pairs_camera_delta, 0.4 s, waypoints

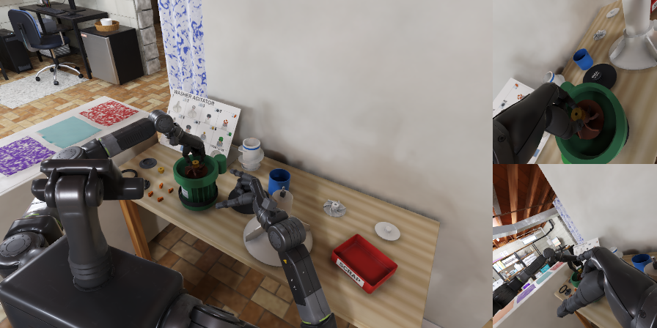R -54 67 872, -92 -6 39, 29 -77 56, 72, tips 15 -12 123, 15 106 124, 6 44 74, -10 40 67, -21 39 60. L -199 -7 1208, -3 80 60, -91 23 -34, 9, tips 14 -30 124, 16 -64 125, 6 -43 70, -10 -40 62, -21 -39 56. Base. Camera 928, 2 -80 -61

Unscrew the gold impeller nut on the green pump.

R: position x=+0 y=+0 z=+0 grip=-1 thumb thumb_x=+0 thumb_y=+0 thumb_z=+0 index index_x=+0 index_y=+0 index_z=+0 middle middle_x=+0 middle_y=+0 middle_z=+0 ring ring_x=+0 ring_y=+0 ring_z=+0 little little_x=+0 little_y=+0 little_z=+0 | L: position x=+0 y=+0 z=+0 rotation rx=+1.0 ry=-34.3 rz=-26.3 grip=-9 thumb thumb_x=+5 thumb_y=-27 thumb_z=-11 index index_x=+5 index_y=+29 index_z=-13 middle middle_x=+0 middle_y=+0 middle_z=-5 ring ring_x=+0 ring_y=+0 ring_z=-4 little little_x=+0 little_y=-1 little_z=-4 | base forward=+0 left=+0 turn_left=+0.0
